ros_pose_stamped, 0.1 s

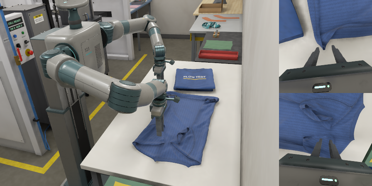R 498 -83 882, 0 0 -100, 1 -100 0, 30. L 377 361 886, 0 -1 -100, 2 -100 1, 55. Base. Camera 803 -1069 1687, -33 81 -49, 94 34 -7
right_pose: {position: {x: 0.4976, y: -0.0830, z: 0.8820}, orientation: {x: 1.000, y: 0.006, z: -0.001, w: 0.000}}
right_gripper: {position: 0.0302}
left_pose: {position: {x: 0.3765, y: 0.3612, z: 0.8864}, orientation: {x: 1.000, y: 0.008, z: 0.001, w: 0.004}}
left_gripper: {position: 0.0552}
base: {forward: 0.0000, left: 0.0000, turn_left: 0.000}

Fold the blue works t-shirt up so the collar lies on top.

right_pose: {position: {x: 0.4997, y: -0.0804, z: 0.8798}, orientation: {x: 1.000, y: 0.006, z: -0.001, w: -0.001}}
left_pose: {position: {x: 0.3659, y: 0.3723, z: 0.8814}, orientation: {x: 1.000, y: 0.008, z: 0.001, w: 0.003}}
